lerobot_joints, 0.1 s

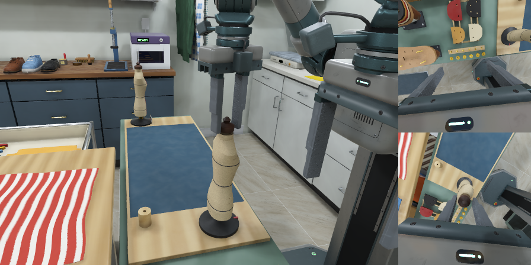R joints 138 -1 -129 95 144 -60 136, 530 62 289, 0 1 -100, -95 -30 0, 46. L joints 109 64 -85 120 -71 105 -121, 474 352 298, 0 0 -100, 0 -100 0, 128. Torso joints 673. Base. Camera 741 579 509, -25 -88 -40, -96 26 3
{"right_j1.pos": 138.4, "right_j2.pos": -1.2, "right_j3.pos": -128.9, "right_j4.pos": 95.5, "right_j5.pos": 144.2, "right_j6.pos": -59.5, "right_j7.pos": 135.7, "right_grip.pos": 36, "left_j1.pos": 108.9, "left_j2.pos": 63.8, "left_j3.pos": -84.5, "left_j4.pos": 119.6, "left_j5.pos": -71.3, "left_j6.pos": 105.1, "left_j7.pos": -121.2, "left_grip.pos": 100, "t1.pos": 672.7, "forward.pos": 0.0, "left.pos": 0.0, "turn_left.pos": 0.0}

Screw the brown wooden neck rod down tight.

{"right_j1.pos": 138.0, "right_j2.pos": -0.9, "right_j3.pos": -128.2, "right_j4.pos": 95.4, "right_j5.pos": 143.5, "right_j6.pos": -60.0, "right_j7.pos": 134.0, "right_grip.pos": 36, "left_j1.pos": 108.9, "left_j2.pos": 63.8, "left_j3.pos": -84.5, "left_j4.pos": 119.6, "left_j5.pos": -71.3, "left_j6.pos": 105.1, "left_j7.pos": -121.2, "left_grip.pos": 100, "t1.pos": 672.5, "forward.pos": 0.0, "left.pos": -0.1, "turn_left.pos": 0.0}
